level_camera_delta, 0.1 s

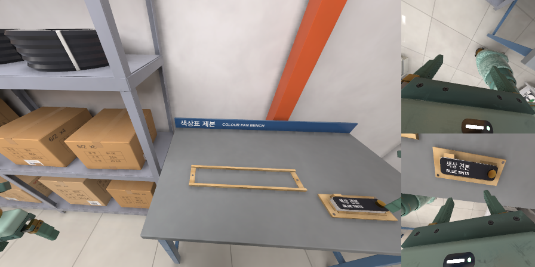R 621 431 186, 1 100 0, 95 0 32, 70. L -463 447 97, 0 100 0, 98 0 20, 110. Base. Head -11 39. Camera 574, 0 63 78, 100 0 0

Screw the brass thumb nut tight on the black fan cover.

R494500496500500501500 L500500500 B500500500
